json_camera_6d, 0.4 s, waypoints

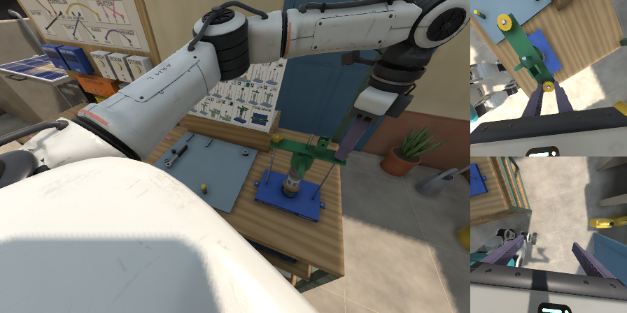R 459 243 20, 0 70 71, 71 50 -49, 128. L 279 -14 423, 0 70 72, 72 -49 48, 29. Base. Head 45 46. Camera 551, 0 -70 -71
{"right": {"position": [0.459, 0.243, 0.020], "rotation": [0.704, -0.507, 0.497, 0.710, 0.503, -0.493], "gripper": 0.128}, "left": {"position": [0.279, -0.014, 0.423], "rotation": [-0.690, -0.517, 0.508, 0.724, -0.495, 0.481], "gripper": 0.029}, "base": [0.000, 0.000, 0.000], "head": [0.780, 0.794]}

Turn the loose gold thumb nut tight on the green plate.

{"right": {"position": [0.459, 0.242, 0.020], "rotation": [0.704, -0.507, 0.497, 0.710, 0.502, -0.493], "gripper": 0.128}, "left": {"position": [0.278, -0.014, 0.423], "rotation": [0.108, -0.708, 0.698, 0.994, 0.074, -0.079], "gripper": 0.000}, "base": [0.000, 0.000, 0.000], "head": [0.780, 0.794]}
